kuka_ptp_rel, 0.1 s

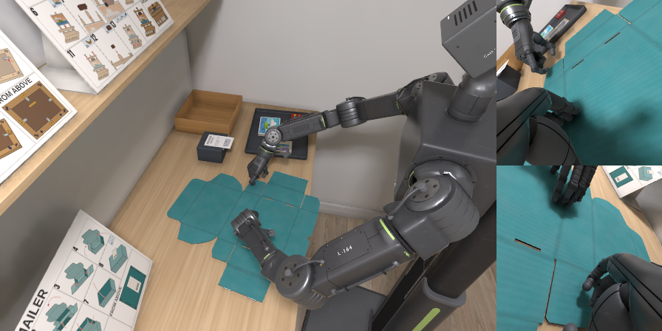R joints 44 30 -63 57 86 -48 -59, 547 -176 816, -3 -7 -100, 40 91 -7, 26, tips 13 13 91, 13 66 92, 5 37 62, -8 34 56, -17 32 50. L joints 41 28 -73 73 80 -39 -47, 484 52 813, 1 -3 -100, -26 96 -3, 81, tips 13 11 103, 18 -89 104, 4 -89 105, -11 -90 102, -24 -88 86. Torso joints 849. Base. Camera 252 688 1763, 27 -68 -69, -93 -38 1

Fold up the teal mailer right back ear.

R: GRIP(26.7)
